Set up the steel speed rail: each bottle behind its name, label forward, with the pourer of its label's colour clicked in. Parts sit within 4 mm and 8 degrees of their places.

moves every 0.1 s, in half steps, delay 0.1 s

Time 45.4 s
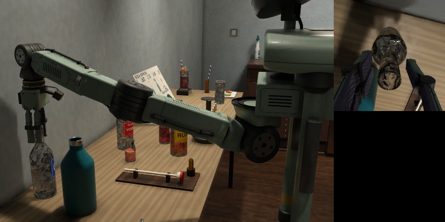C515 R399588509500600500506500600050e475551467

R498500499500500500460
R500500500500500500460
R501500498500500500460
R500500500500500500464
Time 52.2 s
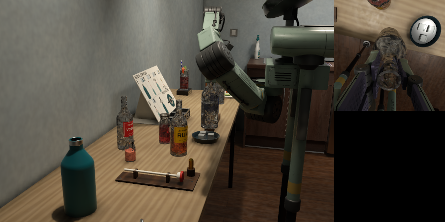C515 R544560603500600500506500600026e535533517

B498463500
B498465500
B498468500
B498471500
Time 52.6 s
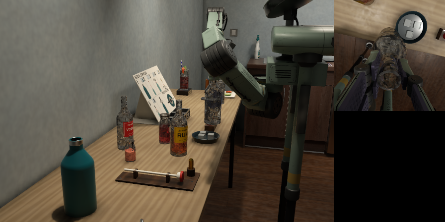C515 R549560617500600500506500600026e540533532

B498473501
B498477501
B499481500
B499484500
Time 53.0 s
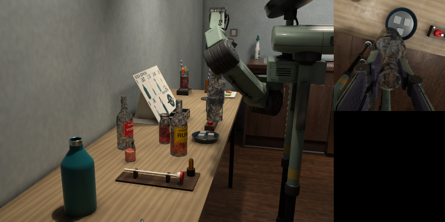C515 R552560627500600500506500600026e544533542

B499487500
B499490500
B500494500
hold
